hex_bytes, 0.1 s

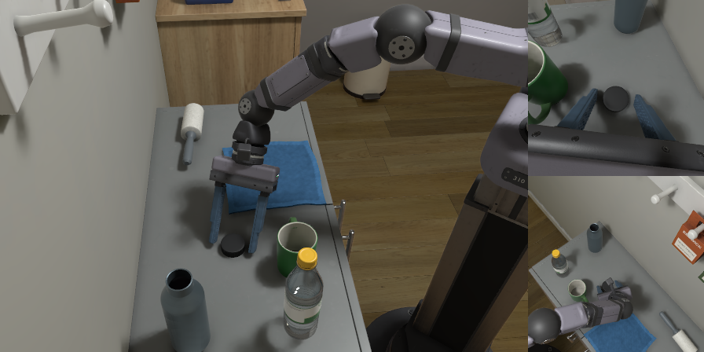R -60 783 622, -17 81 -56, -96 0 29, 73. Camera 801, 0 69 72, 100 0 0

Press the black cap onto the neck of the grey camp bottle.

7FE8037FC8008008006E0
